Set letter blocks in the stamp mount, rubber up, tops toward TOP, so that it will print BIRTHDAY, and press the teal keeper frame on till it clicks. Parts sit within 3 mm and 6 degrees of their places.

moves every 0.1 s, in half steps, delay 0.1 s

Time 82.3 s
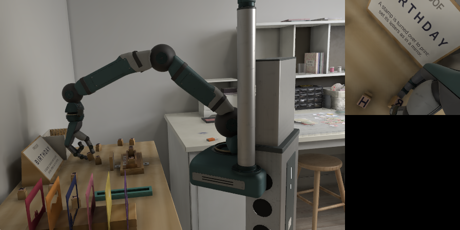C511 R415589531559580511422560485007t515530624i516561625m507544568e491502530

R500494500m500500497
R500492500
R500492500t501508498m500500497
hold
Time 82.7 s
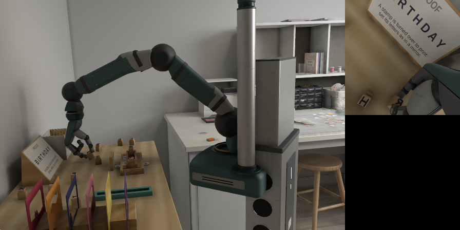C511 R415587531559580511422560485007t515530623i516561625m507544564e491502530

hold
Rm500501499
hold
R507492498500500503500t500506499i501493498
R521470495500502506500t500505499i501494498
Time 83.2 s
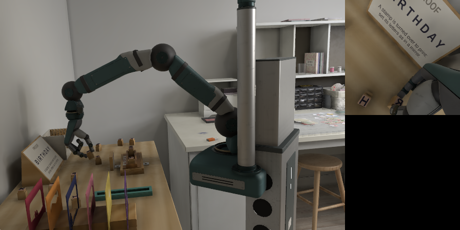C511 R415587531559580511421560485008t515530624i516561625m507545563e492501530

R545448490500502511500
R576440481499504521500t501505499i501495499
R601442474498504528500
R614446472498504531500
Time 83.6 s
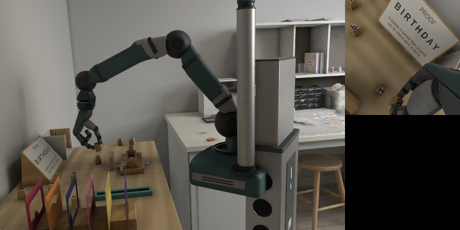C511 R429576527547588510413548487008t516530624i516561625m507545563e513487529

R615456474497504530500
R611466472495502528500t500504499m500500501
R600480475497502524500
R576496481496500519500i500495498
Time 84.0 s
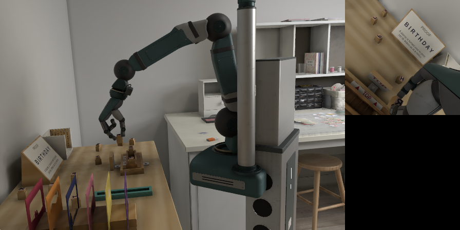C511 R451569521526596507405527488008t516530624i516561625m507545563e547478528

R545512487496500510500
R518520492i500496499
R504522496500500500500
R501518499
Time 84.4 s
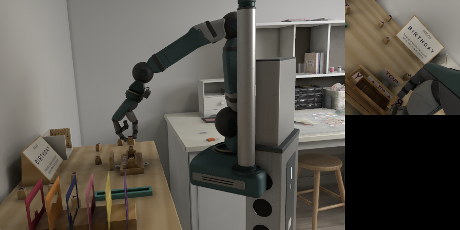C511 R457572519522597506403522487008t515530624i515561625m507545564e554478529

R500514500t500505499i501494499
R500510500
R500508500
hold
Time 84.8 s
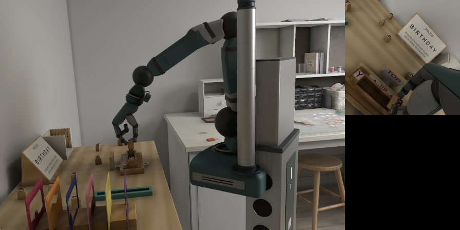C511 R457575519522597506403522487008t515530624i516561625m507545564e553478529

hold
hold
R499510499499500501500
R499522499500502503500
R499524499
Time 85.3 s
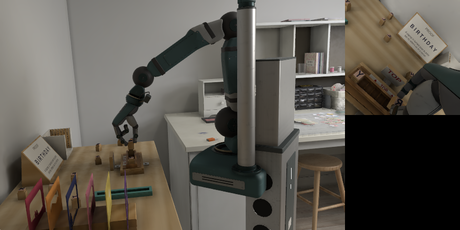C511 R457576519521598506403522488008t515530624i516561625m507545564e552478529

R500520500
R500518500500500500500
R500514500
R500512500
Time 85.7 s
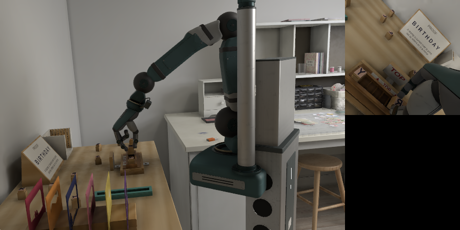C511 R457581519521598506403521488008t515530624i516561625m507545564e549478528

R501510501
R500508500
R500506500
R500504500
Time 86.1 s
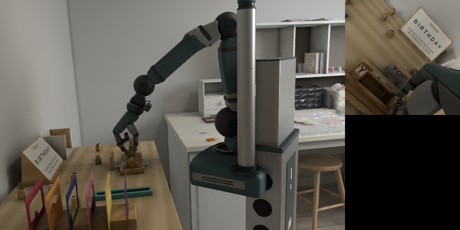C511 R457583519521598506403521488008t515530624i516561625m507545564e548478528

hold
hold
Rt501504499i501496498
Rt500501500i500499500
Rt500499500i500501500
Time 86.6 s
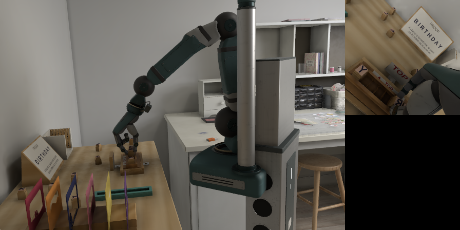C511 R457583519521598506403521488008t515529624i516561625m507545564e548478528

Rt500497500i500503500
Rt500496500i500505500
hold
Rt500499500i499504500m500500502
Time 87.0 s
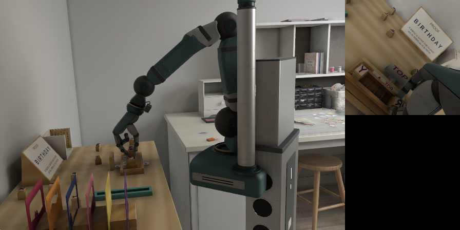C511 R457583519521598506403521488014t515526624i516565625m507545564e548478528

Rm500499506
R500496500m499500506
R500470497i500501500
R495446485499496499500m499501503
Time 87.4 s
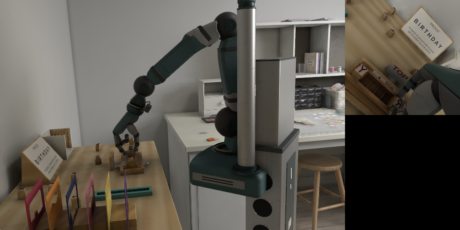C511 R457582519521598506403521488016t515525624i515568625m506544569e550478528

R483448445498490493500m500500502
R467466406498482484500t500497500i500502500m500500502
R459484382499480480500m500500502
R460492373501480482500m500500502
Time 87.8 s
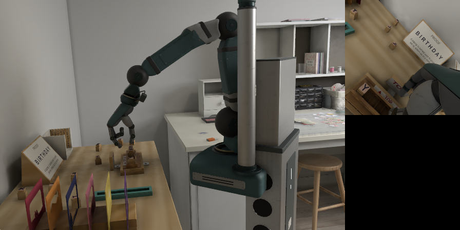C511 R452573506527596507406528479018t515524624i515570625m506544572e542479527

R462500371501482482500
R460504370504486481500m500499501
R460508370504488481500m500499501
R460510370505488483500
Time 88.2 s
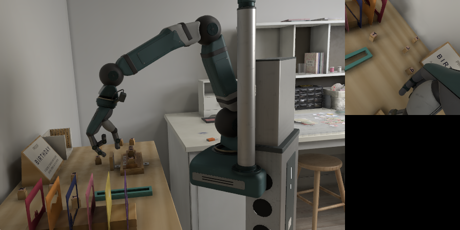C511 R444572481539591513414541469020t515523624i515571625m506544573e522484516

R462514371507490484500m500500501
R463518372507492484500
R463522378508494486500
R465526388508496486500
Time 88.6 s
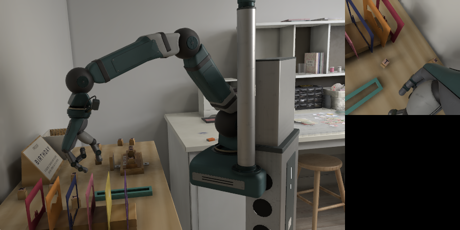C511 R436575454549585520423553465019t515523624i515571625m506543574e503498499

R472532413507498490500
R482532440504498493500
R492518471
hold
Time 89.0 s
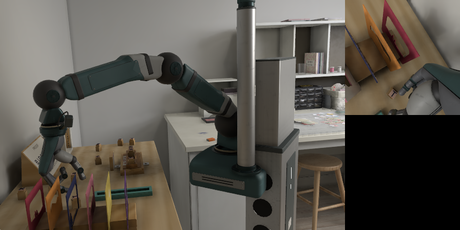C511 R431581438555580526428561466019t515523624i515571625m506543574e494513489

hold
R500500503
R499504501
R501520501495500506500
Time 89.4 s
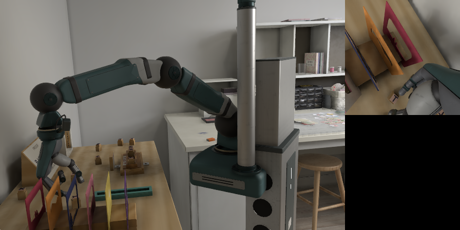C511 R431581438555580525427560466019t515523624i515571625m506543574e494513489

R503538503492500512500
R504540501493500510500
R501534501
R500520500
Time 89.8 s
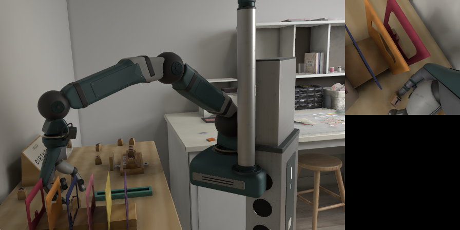C511 R431588438550584522424555464019t515523624i515571625m506543574e496510490

hold
hold
Rt500504500i500497500
hold
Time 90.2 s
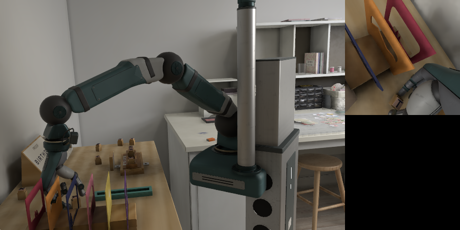C511 R431590438549584522424554464017t515523624i516568625m506543574e496510490

R501502501t500504500i500497500
Rt500504500i500497500
hold
Rt500499500i500497500
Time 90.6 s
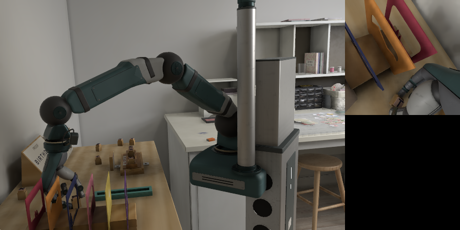C511 R431590438550584522424554464012t515527624i516565625m506543574e496510490

Rt500502500i500498500
Rt500506499i500495499m500500497
Rt501511497i501492497
R500496500m500500497
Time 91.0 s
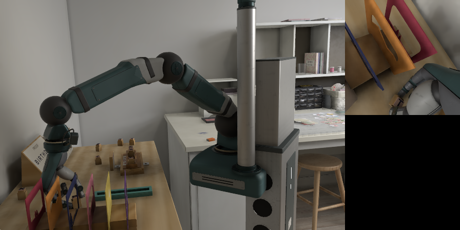C511 R431590438550584522424554464010t515528624i516563625m506544572e496510490

R500494500t501511498i501491498m500500497
R500494500m500500497
R500494500m500500497
R500494500m500500497
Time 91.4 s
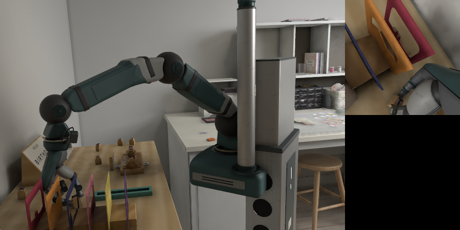C511 R431589438550584522424554464007t515530624i516562625m506544569e496510490

R501494501
R501492501m500500497
R500492500
Rm500500497
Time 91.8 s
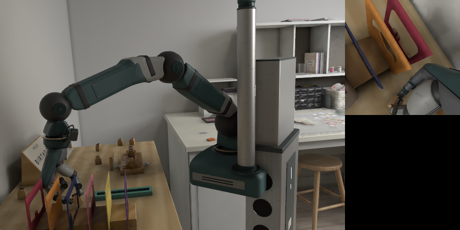C511 R431587438550584522424554464007t516531624i515562625m507544565e496509490

hold
hold
R506478517499500501500t500507498i501493498m500501499
R513458536497500503500t500506498i501494498
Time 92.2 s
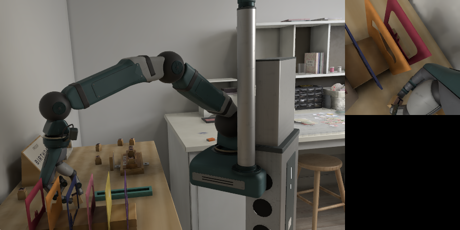C511 R431586439549584522424554464007t515531624i515562625m507544563e497508491

R523450569496502507500t500505498i501495498
R533454594495504509500
R538458609495506511500
R539464613495508511500t500505499i501496499
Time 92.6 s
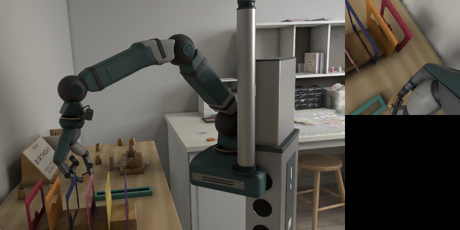C511 R437576456544588517419547464008t515531624i516562625m507545563e510492505

R539470613496508510500m500500501
R539472613498510511500t500504499
R538474615496510513500
R539476616498512511500
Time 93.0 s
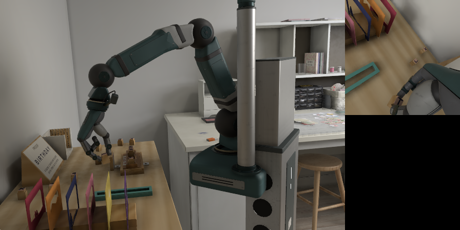C511 R446571480537592511413538469008t515530624i516562625m507545564e527482519

R539480619499514513500i500496499
R538484618499516513500i500495499
R536490613500518511500
R532496604502518510500
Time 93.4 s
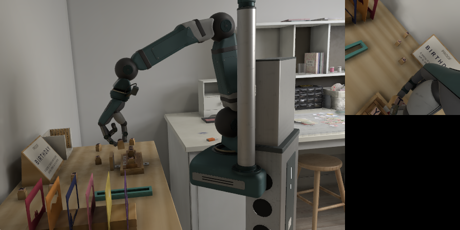C511 R454568502529596506407529479008t515530624i516562625m507545564e546478528

R523508581502514507500
R515516558503510506500
R505522532
R500522514
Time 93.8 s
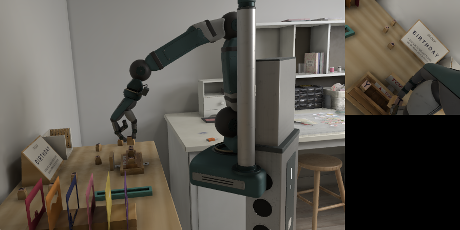C511 R458571514525597505404525487008t515530624i516562625m507545564e553478529

R497520506500500500500
R500516503
R500510503
R499506501
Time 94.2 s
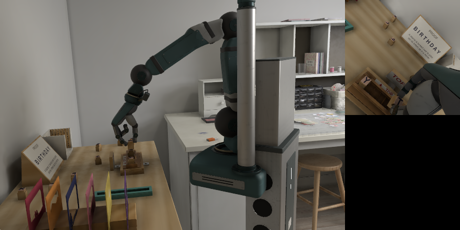C511 R458574515525597505404525487008t515530624i516562625m507545564e552478529

R500504500
hold
hold
hold
R500512500499500501500
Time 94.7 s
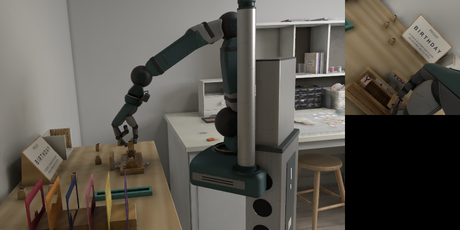C511 R458575515525597505404525487008t515530624i516562625m507545564e551478529

R500524500500502503500
R500526500
R500522500
R500518500
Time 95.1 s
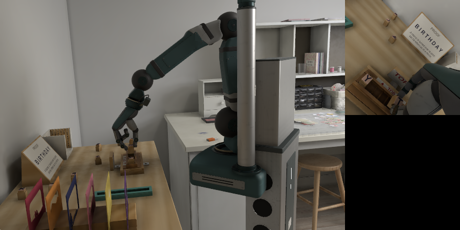C511 R458579515524597504404524487008t515530624i516562625m507545564e549478528

R500514500
R500512500
R500510500
R500510500
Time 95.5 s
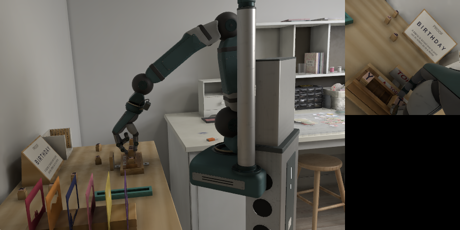C511 R458582515524597504404524487008t515530624i516562625m507545564e548478528

R500508500
hold
R500502500500500500500
hold
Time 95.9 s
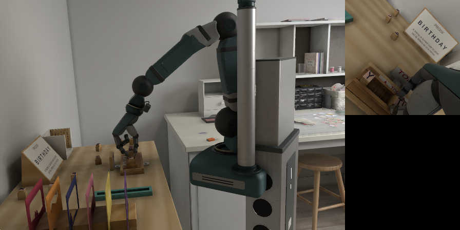C511 R458583515524597504404524487008t515530624i516562625m507545564e547478528

Rt501506499m500500501
Rt501504499i501497499
Rt500501500i500499500m499500500
Rt500499500i500501500m500500499
Rt500497500i500503500
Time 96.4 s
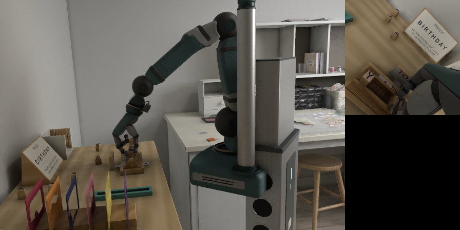C511 R458583515524597504404524487009t515529624i516562625m506545564e547478528

Rt500497500i500504500
hold
hold
R500500500
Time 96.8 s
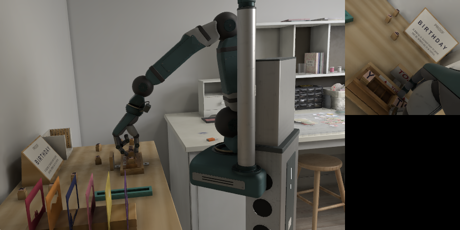C511 R458583515524597504404524487012t515526624i516563624m507545563e547478528

R500496500i499504501
R500478500
R494460500501500499500m500500501
R463458504505494489500m500499505
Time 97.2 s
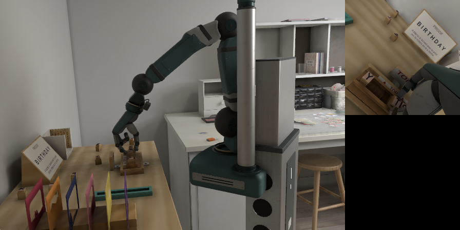C511 R458579515524597504404524487014t515526624i515567625m507545563e549478528

R427468508509486476500t500497500i500503500m500498507
R401490512510482469500i500504500m500499506
R397506513510480466500m500501504
R403516513507480466500m500501504
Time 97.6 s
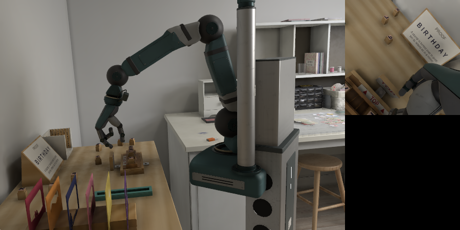C511 R440575517543589514413545479018t515524624i515570625m507543571e524482526

R411524513505482472500m500500502
R434528509502486480500m500500502
R459528506501490487500
R482518502
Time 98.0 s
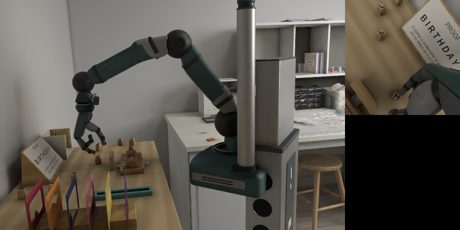C511 R427580520555580522425560471019t515523624i515571625m507543573e502493525

R494506500
R500498500500500500500
R500498500
hold
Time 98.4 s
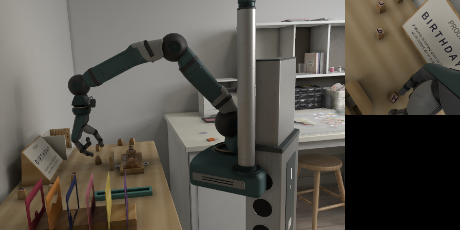C511 R426581520556580522426560471019t515523624i515571625m507544573e501494525

R500504500
R500522500
R499540499
R500544497
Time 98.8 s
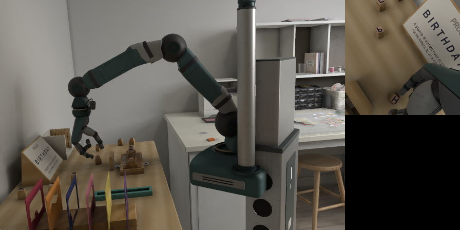C511 R426585520556580522426560471019t515523624i515571625m507544573e499495525

R501536499
R501520501
hold
R501504501
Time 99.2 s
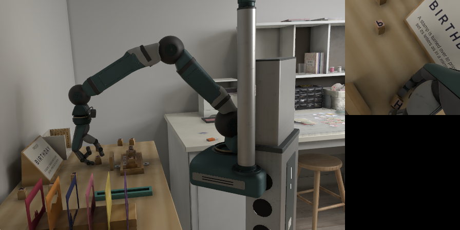C511 R425590520556580522426560471017t515523624i516568624m507544573e498496525

Rt500504500i499499501
hold
Rt500504500i499498501
Rt500504500i500502500
Rt500504500
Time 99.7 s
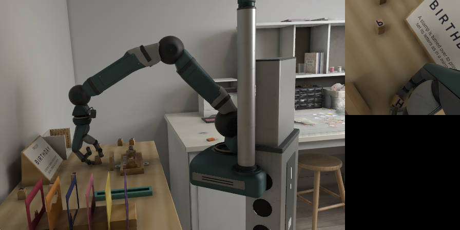C511 R425590520556580522426560471012t515527624i515565625m507544573e498496525

Rt501502500i501497500
Rt501505498i501493499m500500498
Rt501509498i501490498m500500497
Rm500500497
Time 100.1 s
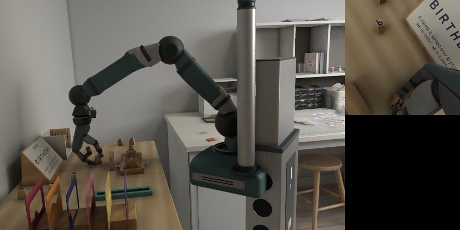C511 R426590520556580522426560471010t515528624i516563625m507544572e498496525

R500498500t501510498i501491498m500500497
R500494500m500500497
R500494500m500500497
R501494501m500500497
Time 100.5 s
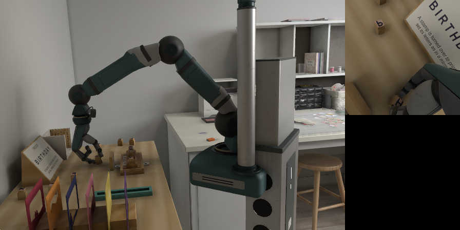C511 R426589520556580522426560471008t515529624i516561625m507544568e498496525

R500494500
R500494500i501494498m500500497
R500492500
R500492500
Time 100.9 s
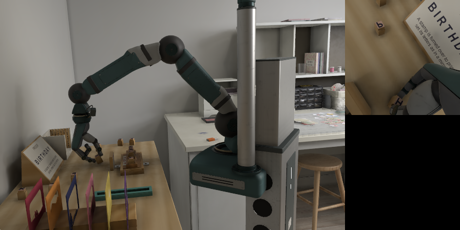C511 R426588520556580522426560471007t516530624i516561625m507544565e499496525

Rt500508498m500501498
R500498500
hold
hold
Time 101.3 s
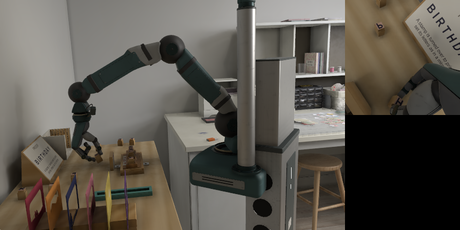C511 R426587520556580522426560471008t515530624i516562625m507545563e499495525

R504474498t501506498i501494498
R514448497499502504500i501495498
R538428492499508513500t500505499
R563424485498514520500t500504499i500495499
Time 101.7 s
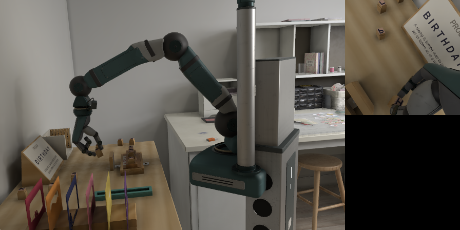C511 R429579519553582521423557472008t515530624i516562624m507545563e506490525

R587432480495518526500i500496499
R601450477493520531500
R602472475490520531500t501505499i501495499
R595488477488518527500m500500501
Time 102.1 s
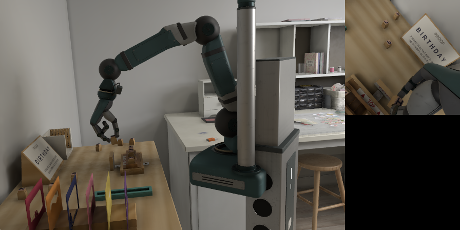C511 R448568513536593510409537482008t515530624i515562625m507545563e538479527

R570506484491514519500
R546516489493508513500t500505499
R521522492
R507522496
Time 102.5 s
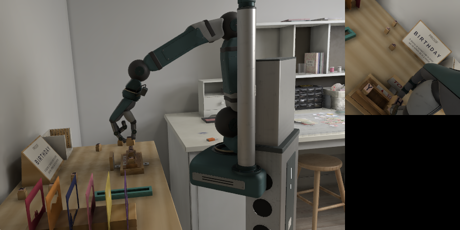C511 R458571511526597503404526487008t515530624i516562625m507545564e553478529

R499522499
R500518500
R500512500
R500506500
